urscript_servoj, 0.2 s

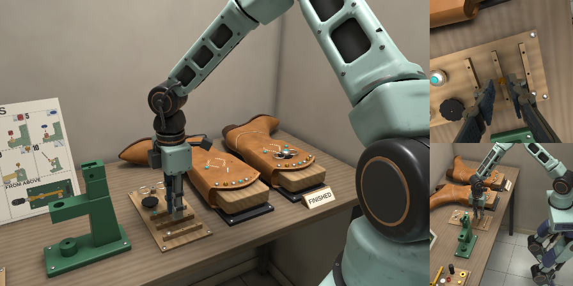R joints 33 48 37 104 138 -42 134, 521 -46 855, 1 0 -100, -95 30 -1, 24. Torso joints 378. Base. Camera -23 380 1345, 63 -65 -42, -72 -69 0
servoj([0.5790, 0.8333, 0.6467, 1.8138, 2.4125, -0.7391, 2.3460])
rq_move(211)
set_torso([0.378])
set_base([0.000, 0.000, 0.0000])

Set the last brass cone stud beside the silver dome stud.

servoj([0.5660, 0.8541, 0.6275, 1.8142, 2.3956, -0.7158, 2.3590])
